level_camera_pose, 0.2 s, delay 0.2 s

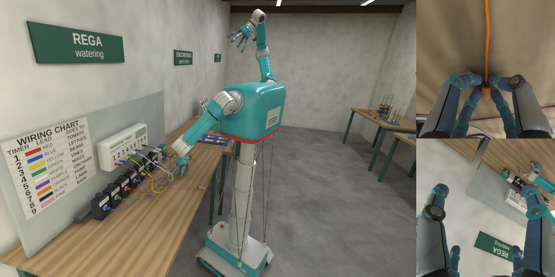R 183 -98 1557, -62 77 14, -40 -15 -90, 126, tips 0 -73 123, 72 0 123, 0 72 123, -72 0 123. L -155 762 1243, -12 97 -20, 96 16 22, 20, tips 0 15 123, 16 0 123, 0 -18 123, -21 0 123. Base. Camera 777, 2 36 93, 100 -5 0
R546476639438577514460485410126t500500500i500500500m500500500r500500500 L461690561488597480596516522020t500500500i500500500m500500500r500500500 B500500500

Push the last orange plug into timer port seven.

R545476639 L461692560488597480596516522006t500494500i494500500m500507499r506500500
